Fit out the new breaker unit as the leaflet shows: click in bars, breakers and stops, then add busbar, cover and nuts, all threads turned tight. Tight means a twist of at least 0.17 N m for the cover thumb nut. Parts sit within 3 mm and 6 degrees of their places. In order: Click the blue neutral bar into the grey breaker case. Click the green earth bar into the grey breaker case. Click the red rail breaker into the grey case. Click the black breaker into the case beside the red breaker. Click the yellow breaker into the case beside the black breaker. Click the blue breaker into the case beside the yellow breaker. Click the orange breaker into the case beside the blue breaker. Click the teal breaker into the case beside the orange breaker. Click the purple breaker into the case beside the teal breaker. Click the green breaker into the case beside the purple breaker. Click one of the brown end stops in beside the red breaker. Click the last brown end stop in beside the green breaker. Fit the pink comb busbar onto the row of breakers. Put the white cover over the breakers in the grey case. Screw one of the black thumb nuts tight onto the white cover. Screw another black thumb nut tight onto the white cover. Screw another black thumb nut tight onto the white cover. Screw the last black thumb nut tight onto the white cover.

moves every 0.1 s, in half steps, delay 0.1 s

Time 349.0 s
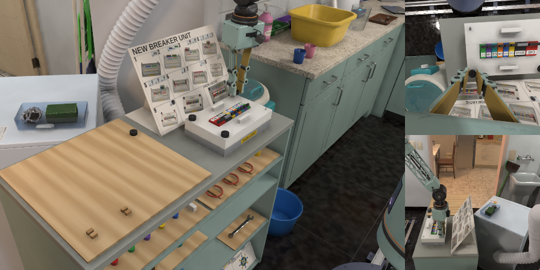C533 R538644548500600500421500438023e595467504

R500510500
R500506500
R500506500
hold
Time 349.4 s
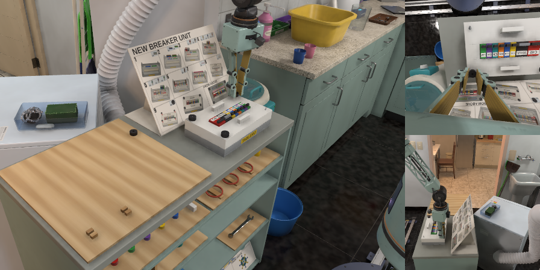C533 R538645548500600500421500438023e595467504

hold
R499504502500534500500
R499504502500568500500
R499504502500580500500
R499504502500580500500
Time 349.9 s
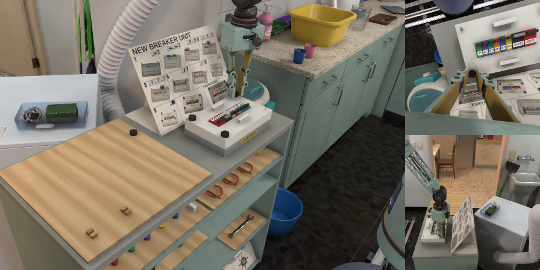C533 R538645548500600500408500460023e595467504

R499504502500580500500
R499504502500582500500
R499504502500580500500
R499504502500580500500
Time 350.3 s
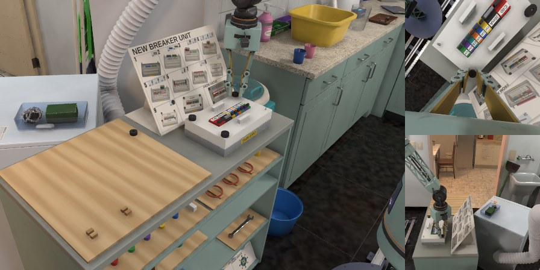C533 R538645548500600500404500528023e595468504

R499504502500580500500
R499504502500580500500
R499504502500580500500
R501504503500582500500
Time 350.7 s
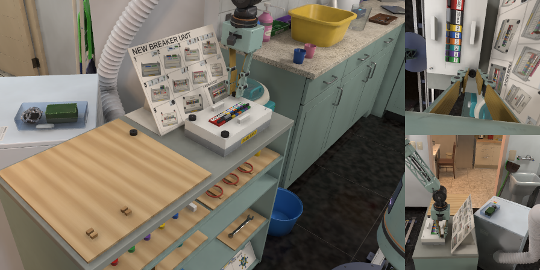C533 R538645548500600500437500578023e595468504

R501504503500582500500
R502504501500580500500
R500504500500580500500
R500504500500580500500
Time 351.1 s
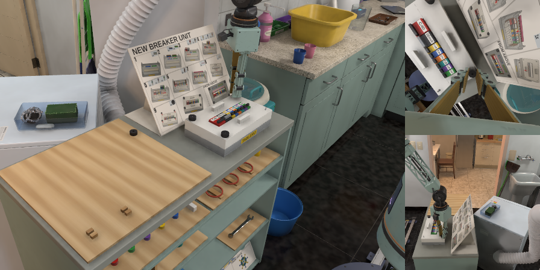C533 R538645548500600500494500600023e595467504

R502504501500580500500
R502504501500580500500
R502504501500580500500
R500504500500580500500
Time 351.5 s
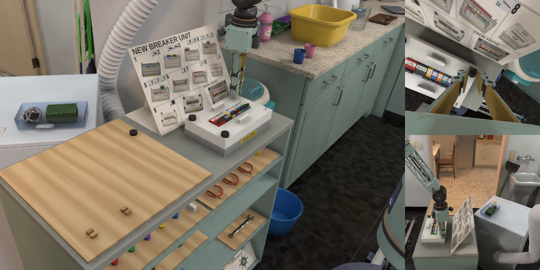C533 R538645549500600500552500585023e595468504

R500504500500580500500
R500504500499580502500
R500504500499580502500
R500504500500580500500
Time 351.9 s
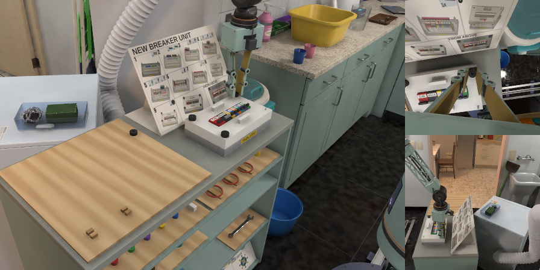C533 R538645549499600501592500540023e595467504

R500504500498580499500
R500504500499580502500
R500504500500582500500
R500504500500580500500
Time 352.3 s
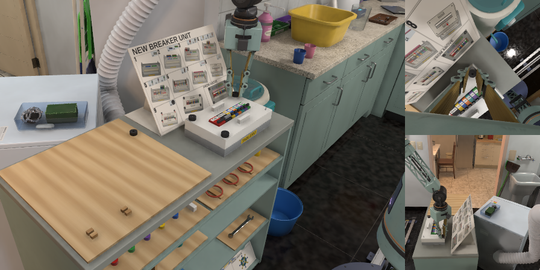C533 R538645549500600501598500480023e595468504

R498504499499580502500
R498504499499580502500
R498504499500580500500
R498504499499580502500
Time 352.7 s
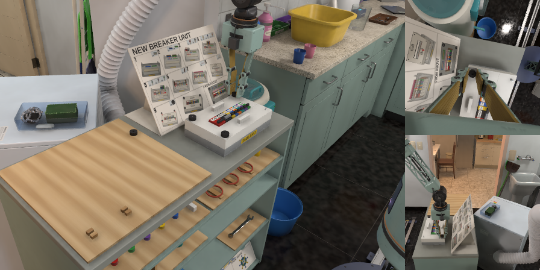C533 R538645549500600500568500427023e595468504

R498504499499580502500
R498504499499580502500
R498504499500580500500
R497504501499578502500
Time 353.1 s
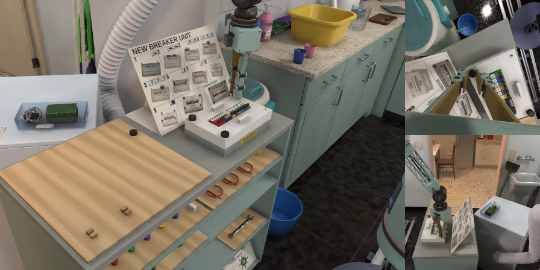C533 R538645549500600500514500401023e595468504

R497504501499570502500
R497504501500556500500
R497504501500540500500
R497504501500526500510
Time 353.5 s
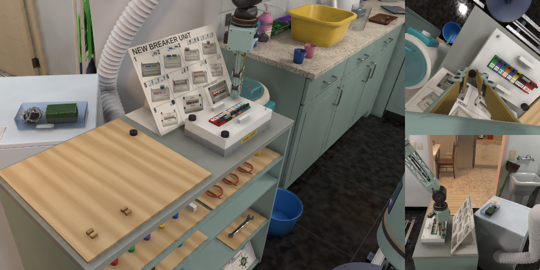C533 R538646548501600500467500406023e595468504

R497504501499512502509
hold
hold
hold
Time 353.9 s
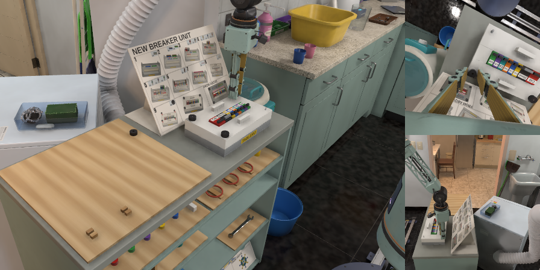C533 R538646549500600500459500409033e594468504

hold
hold
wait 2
R500500500500466500500
R500500500500432500500
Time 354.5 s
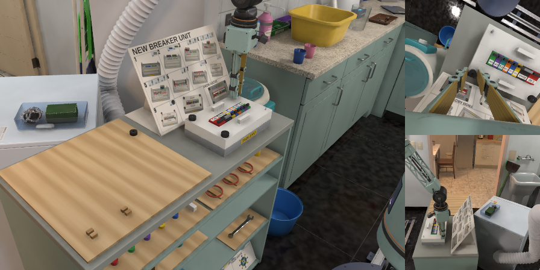C533 R538646549500600500462500407033e595468504

R500500500500420500500
R500500500500420500500
R500500500502420501500
R500500500502422501500
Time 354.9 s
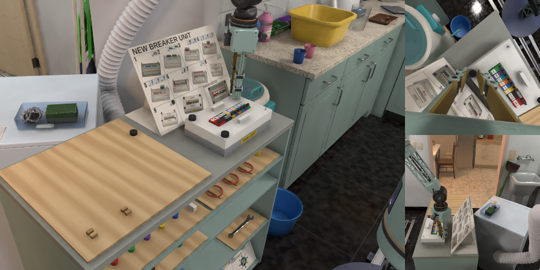C533 R538646549500600500522500403033e595468504

R501498498500422500500
R500500500500422500500
R500500500500420500500
R500500500500420500500
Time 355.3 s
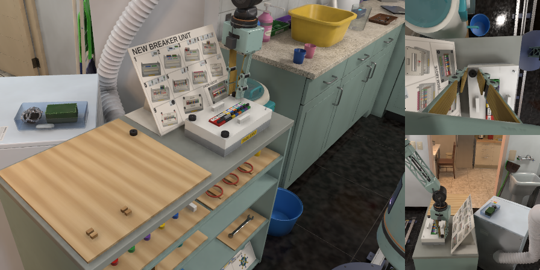C533 R538646549500600500574500433033e595468504

R500500500500422500500
R500500500500422500500
R500500500501422498500
R500500500501420498500
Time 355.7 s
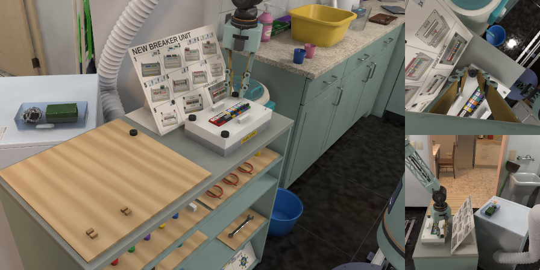C533 R538646549500600500599500488033e595468504

R500500500500420500500
R500500500500422500500
R500500500500422500500
R500500500500422500500
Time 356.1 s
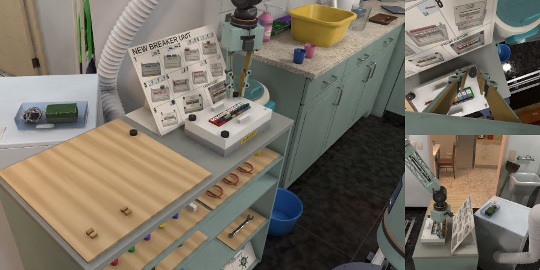C533 R538646549500600500588500547033e594468504

R500500500500420500500
R500500500500420500500
R500500500500422500500
R500500500500422500500
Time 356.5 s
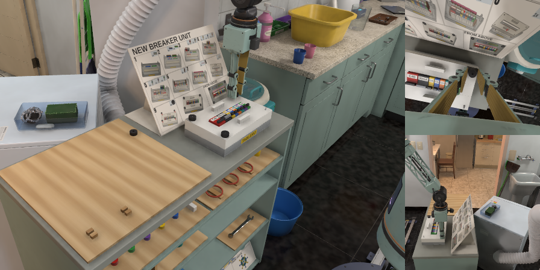C533 R538646549500600500545500589033e595468504

R500500500500422500500
R500500500500422500500
R500500500500420500500
R500500500500420500500
